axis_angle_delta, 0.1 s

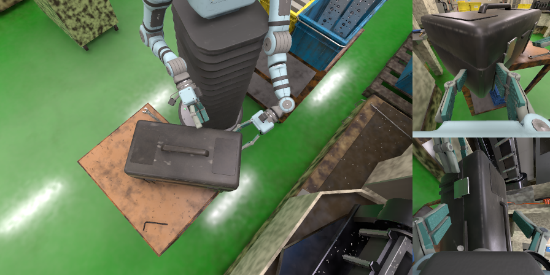R 381 -227 936, 89 7 -46, 45 -33 83, 120. L 471 -101 856, 16 -92 -36, -98 -17 0, 59. Camera 683 -351 1670, -32 15 -94, 39 92 1

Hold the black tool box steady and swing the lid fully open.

right position: -0.8 -1.4 -1.7; rotation: -0.83 -0.27 -0.49 9.7
left position: 0.0 0.0 0.0; rotation: 0.58 0.58 0.57 0.2; gripper: 5.9
